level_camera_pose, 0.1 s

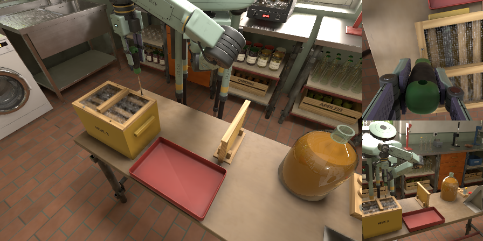R -173 315 646, 2 100 -2, -66 0 -75, 31. Base. Camera 686, -1 71 71, 100 1 0
R457579411502600498434500425031 B500500500

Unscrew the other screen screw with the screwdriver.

R457579411501600498406501466015
